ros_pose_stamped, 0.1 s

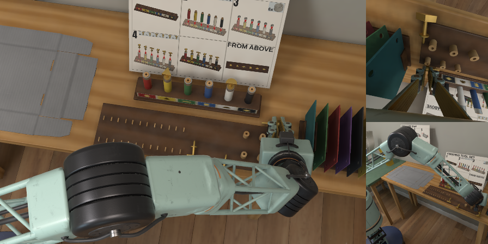R 729 -770 36, 70 12 -70, -23 97 -6, 8. Base. Camera 216 -661 1278, 33 11 -94, 31 -95 0
pose: {position: {x: 0.7286, y: -0.7696, z: 0.0360}, orientation: {x: -0.121, y: 0.915, z: 0.016, w: 0.384}}
gripper: {position: 0.0077}
base: {forward: 0.0000, left: 0.0000, turn_left: 0.000}

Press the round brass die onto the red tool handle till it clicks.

pose: {position: {x: 0.7286, y: -0.7696, z: 0.0395}, orientation: {x: -0.121, y: 0.915, z: 0.015, w: 0.384}}
gripper: {position: 0.0000}
